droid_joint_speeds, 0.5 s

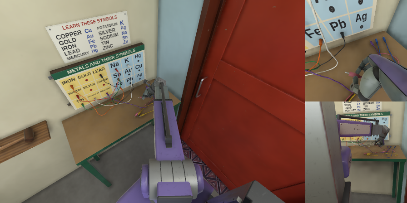R joints 43 79 125 31 -65 10, 598 -332 71, 15 68 -72, 65 -62 -44, 0, tips 18 36 104, 19 58 104, 7 33 72, -8 29 66, -17 31 58. Torso joints 656. Base. Camera 13 115 855, 48 -46 -74, -69 -72 0

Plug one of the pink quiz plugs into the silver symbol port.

[0.03, 0.04, 0.010, -0.10, -0.06, 0.50, 1.00, 0.000, 0.000, 0.000, 0.000, 0.000, 0.000, 0.000, 0.000, 0.000, 0.000, 0.000, 0.000, 0.000, 0.000, 0.000, 0.000, 0.000, 0.000, 0.000]
